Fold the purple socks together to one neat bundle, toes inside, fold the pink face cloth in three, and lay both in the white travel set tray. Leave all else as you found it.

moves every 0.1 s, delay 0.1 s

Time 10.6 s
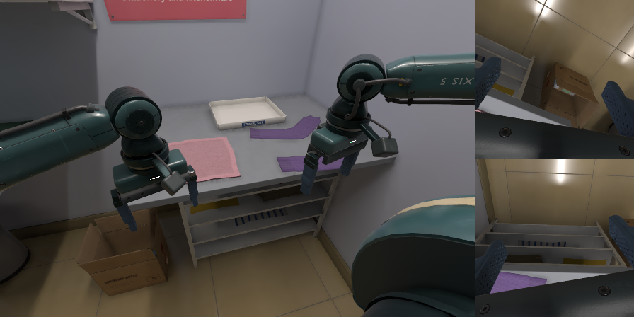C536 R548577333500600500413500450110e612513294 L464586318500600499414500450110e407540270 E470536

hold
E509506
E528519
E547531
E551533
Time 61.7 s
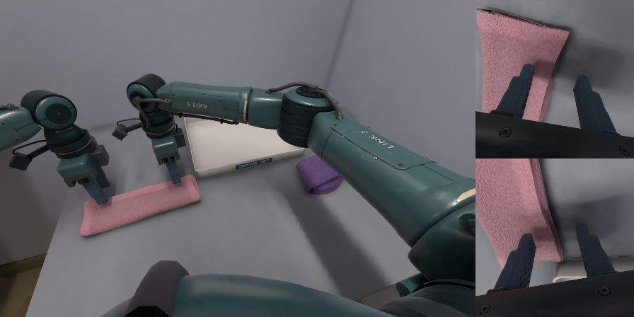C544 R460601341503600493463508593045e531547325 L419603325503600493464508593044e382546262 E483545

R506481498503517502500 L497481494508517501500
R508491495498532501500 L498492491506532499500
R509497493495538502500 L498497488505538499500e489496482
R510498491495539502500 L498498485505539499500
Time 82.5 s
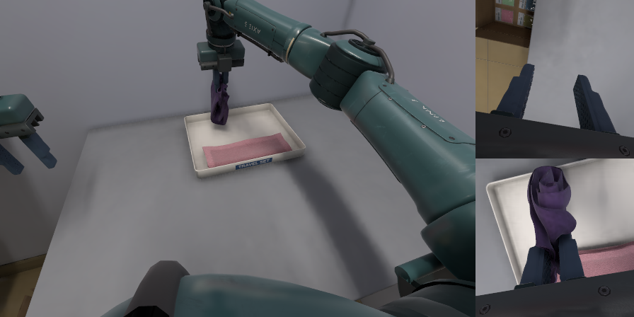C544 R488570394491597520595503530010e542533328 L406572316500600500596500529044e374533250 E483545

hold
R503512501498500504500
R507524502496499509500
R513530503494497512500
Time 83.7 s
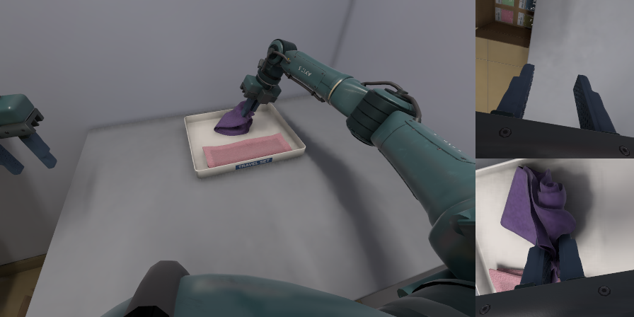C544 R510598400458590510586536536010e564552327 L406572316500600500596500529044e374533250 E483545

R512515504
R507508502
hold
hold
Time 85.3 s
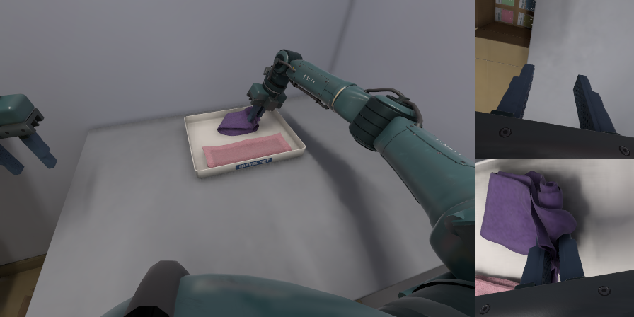C544 R513601401462592511588532536021e564553327 L406572316500600500596500529044e374533250 E483545

R506499502499500495500
R507499502500500496500
R510499503501500495500
R517498505502500492500
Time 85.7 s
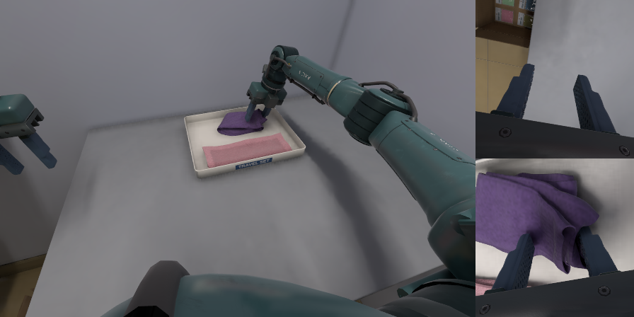C544 R516601402469595510590525535050e562551328 L406572316500600500596500529044e374533250 E483545

R521495507503500490500
R520485507503501491500
R516473504502501492500
R511463497499501492500
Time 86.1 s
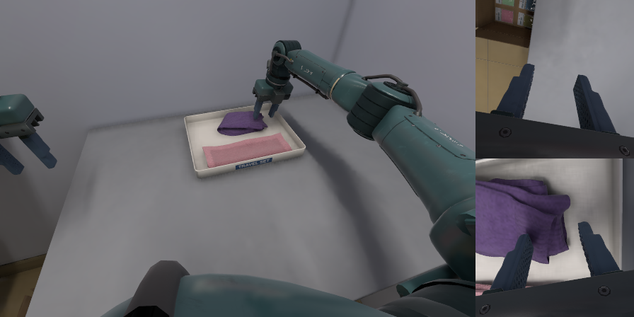C544 R524596405482597514593512535050e563546328 L406572316500600500596500529044e374533250 E483545

R507458488496501492500
R506458473491500490500
R508462459488500490500
R508473454492501493500
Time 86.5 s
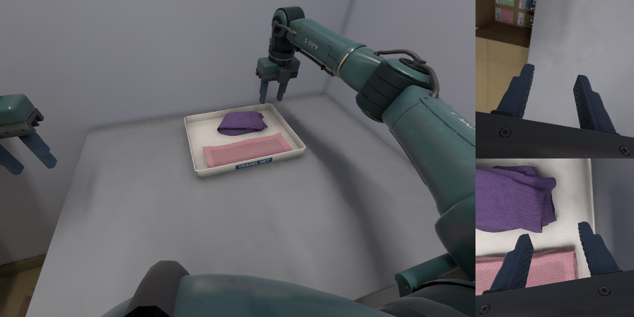C544 R528578396496600505594502535050e566537328 L406572316500600500596500529044e374533250 E483545

R508484454
R509489452e546499486
R508490448e545493483
R507492451e536490484
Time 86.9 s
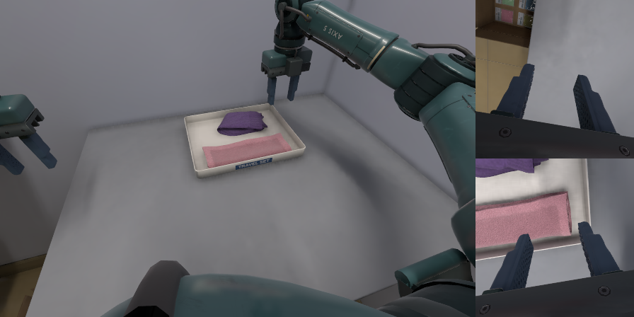C544 R532572375501600502594499534050e584536322 L406573316500600500596500529044e374534250 E483545

R506495462
R504496473
R502497481
R501499488499500501500
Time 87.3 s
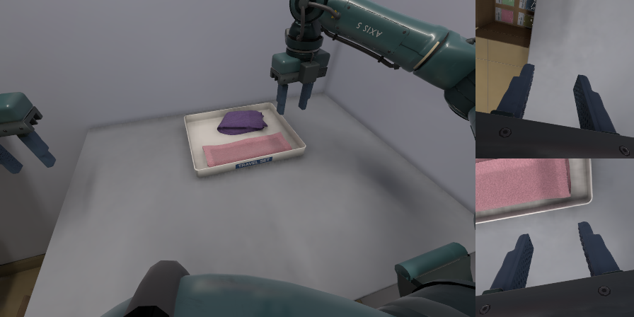C544 R534568360501600501594499534050e593534318 L406571316500600500596500529044e374533250 E483545

hold
hold
R500500500
hold
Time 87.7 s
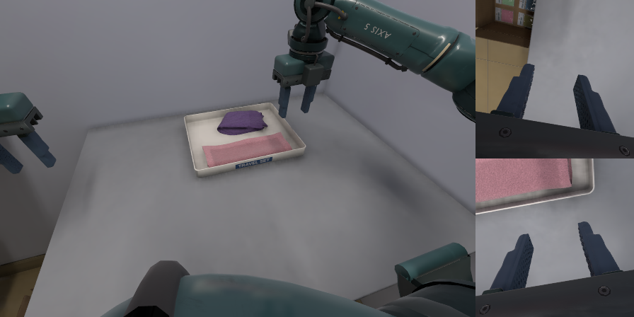C544 R534568358500600500594500534050e594534318 L406571316500600500596500529044e374533250 E483545

hold
hold
hold
hold
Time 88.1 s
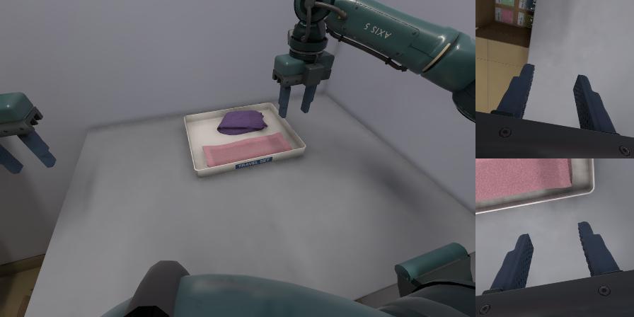C544 R534568358500600500594500534050e594534318 L406571316500600500596500529044e374533250 E483545

hold
hold
hold
hold
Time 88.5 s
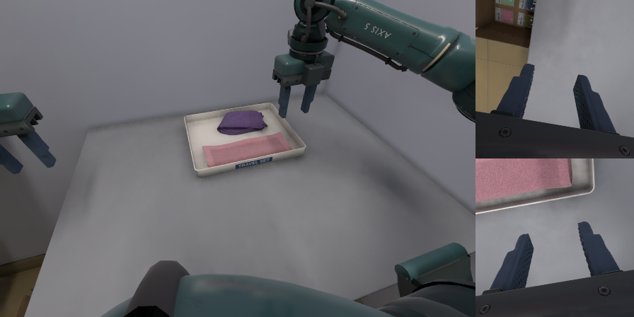C544 R534568358500600500594500534050e594534318 L406571316500600500596500529044e374533250 E483545

done
